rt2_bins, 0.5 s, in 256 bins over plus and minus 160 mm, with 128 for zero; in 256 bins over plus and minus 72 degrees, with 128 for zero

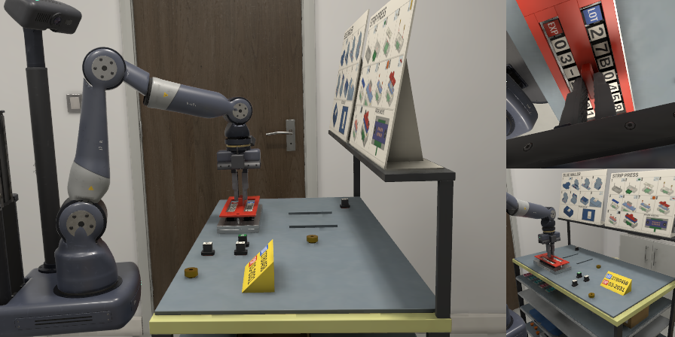R 455 62 80, 1 0 -100, 98 -17 1, 11. Base. Camera 351 -1225 342, 11 98 -15, 99 -11 -4

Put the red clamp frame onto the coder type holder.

0 128 128 118 128 128 128 239 128 128 128
